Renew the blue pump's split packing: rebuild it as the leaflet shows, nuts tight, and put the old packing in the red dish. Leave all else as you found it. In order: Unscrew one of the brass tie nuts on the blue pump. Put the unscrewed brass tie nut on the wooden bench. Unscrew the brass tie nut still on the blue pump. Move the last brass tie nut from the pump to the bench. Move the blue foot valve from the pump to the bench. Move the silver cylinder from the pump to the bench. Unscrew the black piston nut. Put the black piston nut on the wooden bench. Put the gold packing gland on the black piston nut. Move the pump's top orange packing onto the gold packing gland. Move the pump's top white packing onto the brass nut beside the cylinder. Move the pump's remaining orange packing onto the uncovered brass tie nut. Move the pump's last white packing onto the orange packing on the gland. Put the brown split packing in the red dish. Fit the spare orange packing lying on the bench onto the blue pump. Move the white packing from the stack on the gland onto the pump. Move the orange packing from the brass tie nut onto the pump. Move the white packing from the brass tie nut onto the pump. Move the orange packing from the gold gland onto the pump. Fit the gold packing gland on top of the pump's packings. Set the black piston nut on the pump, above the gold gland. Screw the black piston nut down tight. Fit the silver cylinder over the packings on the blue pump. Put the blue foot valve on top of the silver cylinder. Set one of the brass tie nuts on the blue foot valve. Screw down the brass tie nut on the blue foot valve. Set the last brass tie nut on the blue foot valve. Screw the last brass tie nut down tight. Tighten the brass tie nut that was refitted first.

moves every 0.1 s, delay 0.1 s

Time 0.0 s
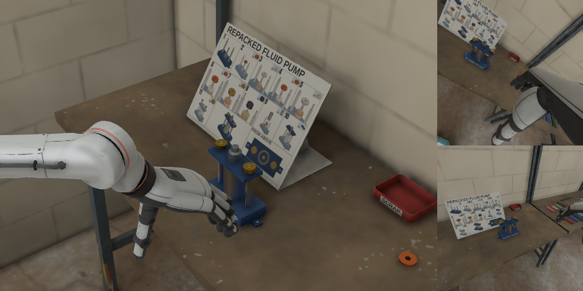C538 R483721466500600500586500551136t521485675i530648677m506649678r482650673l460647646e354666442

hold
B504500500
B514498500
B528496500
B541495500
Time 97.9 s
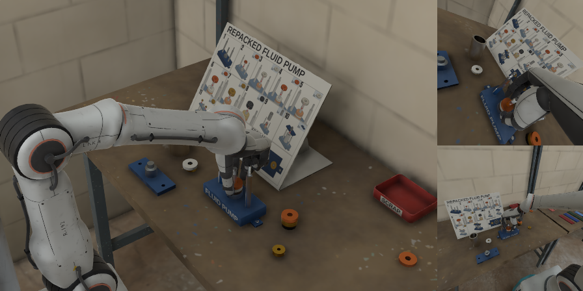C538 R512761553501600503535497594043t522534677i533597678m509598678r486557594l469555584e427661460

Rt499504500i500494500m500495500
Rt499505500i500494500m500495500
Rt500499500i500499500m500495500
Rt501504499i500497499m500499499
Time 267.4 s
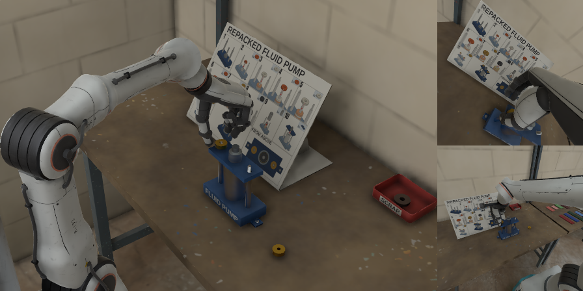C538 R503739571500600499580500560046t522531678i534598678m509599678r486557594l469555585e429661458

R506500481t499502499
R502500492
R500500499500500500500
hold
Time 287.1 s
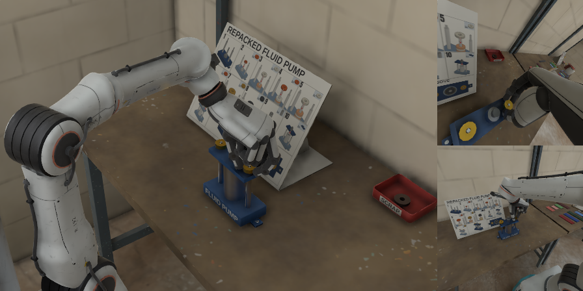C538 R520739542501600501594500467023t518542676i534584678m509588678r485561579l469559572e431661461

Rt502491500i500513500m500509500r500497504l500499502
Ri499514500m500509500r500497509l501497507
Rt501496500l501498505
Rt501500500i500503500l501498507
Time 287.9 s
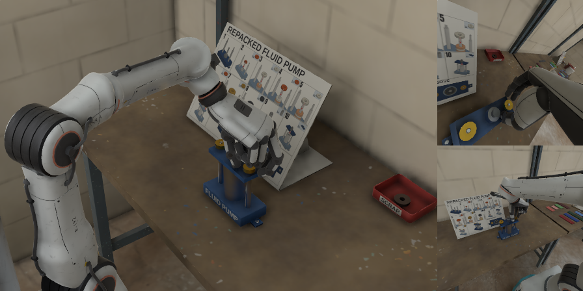C538 R520739542501600501594500467043t521534676i534598678m509598678r486558590l469555583e431661461

hold
hold
R500494499500498500500
R500485499500496500500
R499480500500492500500
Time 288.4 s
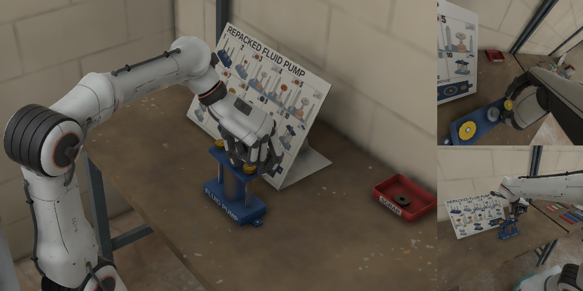C538 R520737542501600501595500469043t521534676i534598678m509598678r486558593l470555584e430661461

R499483501500486500500
R498486502500483500500
R496487504501483500500
R494488506501482499500
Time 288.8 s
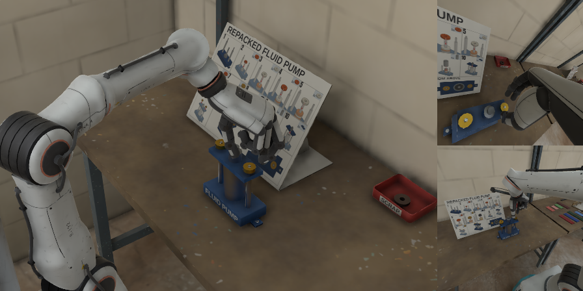C538 R519730543500600500599500489043t521534676i534598678m509598678r486558593l470555584e427661456

R493491508500482499500
R493493509500482500500
R493495510501483500500
R492496510501483500500
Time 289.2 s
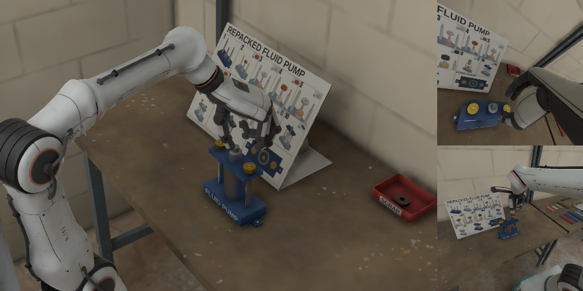C538 R516726547501600500598499517043t521534676i534598678m509598678r486558593l470555584e424662452

R491498510501482500500
R491499511501482500500
R492499511501483500500
R492499511501482501500
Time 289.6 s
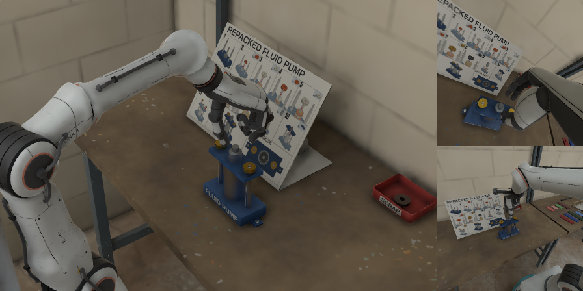C538 R513726552501600500590499543043t521534676i534598678m509598678r486558593l470555584e422663450

R491499510501482501500
R491500510501483500500
R492502511501483500500
R492503510501482501500
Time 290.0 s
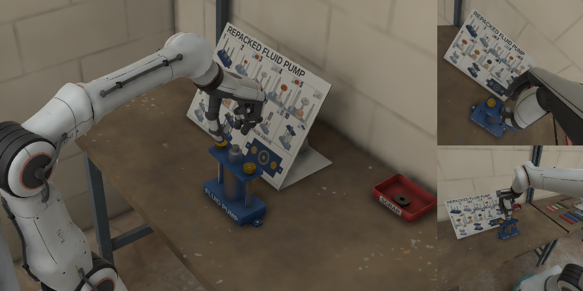C538 R509726557501600500575499566043t521534676i534598678m509598678r486558593l470555584e422663451

R492504510501482501500
R492506509500483500500
R493509509500482500500
R494511507501482501500
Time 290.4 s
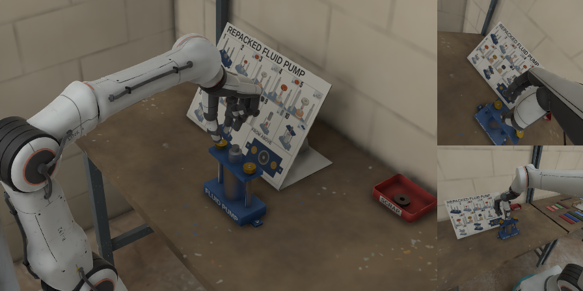C538 R506728561501600500557500582043t521534676i534598678m509598678r486558593l470555584e423662453

R496512505501483501500
R498514503501484501500
R499515501501486501500
R499515500500490501500
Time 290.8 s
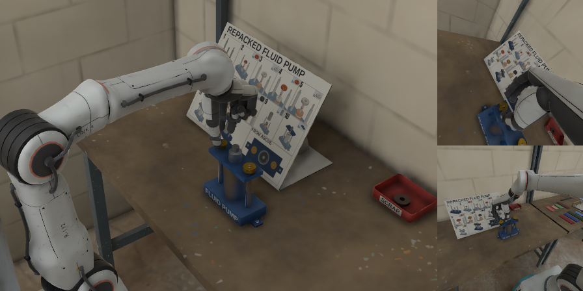C538 R504733564501600500533500594043t521534676i534598678m509598678r486558593l470555584e426662457

R499512499
R500508499
hold
R500501499
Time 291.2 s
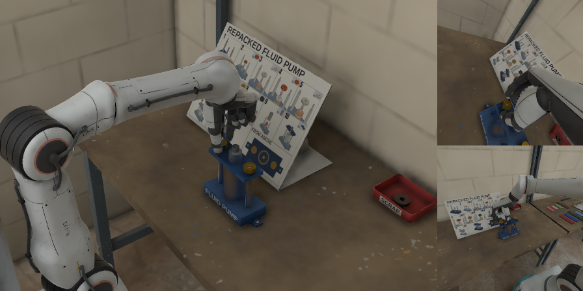C538 R504738564500600500525500597043t521534676i534598678m509598678r486558593l470555584e427661459

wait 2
Rm500499499
Rt500504500i500496500m500494499
Rm500495500
Rt500504500i500496500m500496500
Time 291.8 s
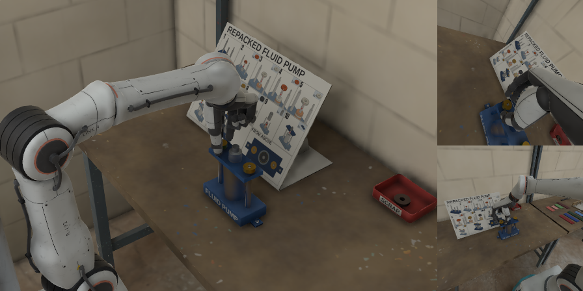C538 R504739564500600500525500597040t521535676i534597678m509596678r486558593l470555584e427661459

Rt500503500i500496500m500496500
Rt500503500i500496500m500495500
Rt500503500i500496500m500496500
Rt500504500i500496500m500496500
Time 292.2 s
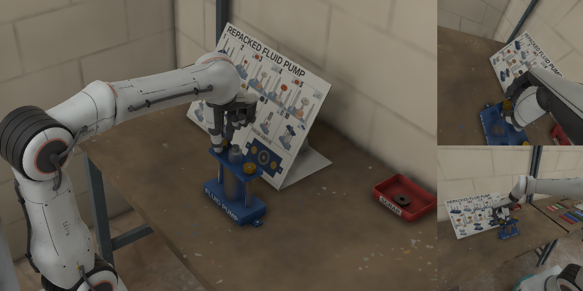C538 R504739564500600500525500597029t521540676i534591678m509590678r486558593l470555584e427661459

Rt500504500i500496500m500496500
Rt500499500i500496500m500496500
Ri500496500m500495500
Rt500502500i499500500m500499500
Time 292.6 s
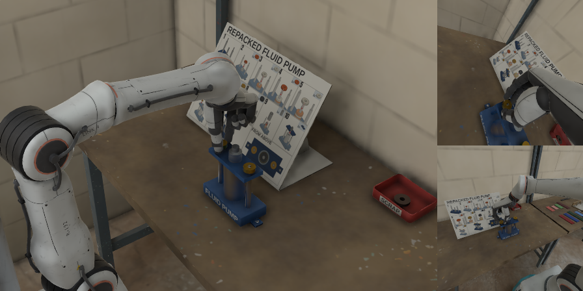C538 R504738564500600500525500597023t521541677i534586678m509585678r486558593l470555584e427661459

Rt501515497i499495498m500495497r500500498l500501499
Rt502526493i498490497m500490495r500500496l501500496
Rt503531489i498486495m499486493r500500496l501501496
R500499499500506500500r500500496l501501496
R499499500500515500500t503530490i497485495m499485494r500501496l501501496
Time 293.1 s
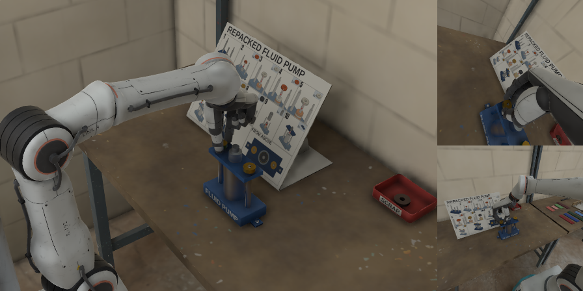C538 R504739564500600500526500596019t521545676i534585678m509584677r486557589l470556580e427661459

R499499500500521500500r500501496
R499499500500522500500r500501496l500501497
R499499500500522499500r500501496l500501497
R499499500500522499500
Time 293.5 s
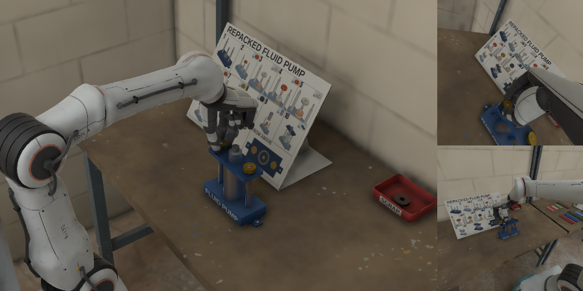C538 R504739564499600500554500584019t520545676i533585678m508584678r486558584l470557576e425662455

R499499500500523500500t505530490r500501497l500501497
R500499500499523500500
R500499500499522500500r499502498l500501498
R500499500500522499500
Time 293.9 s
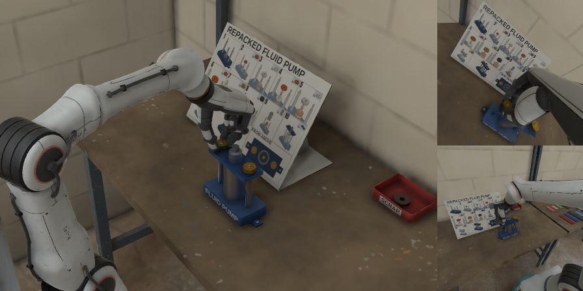C538 R504739564499600501577500564019t519545676i533585678m508584678r486559581l469559573e425662453

R500499500500523499500
R500499500499523500500
R500499500499523500500t509531489m499484492r500501499
R500499500499523500500
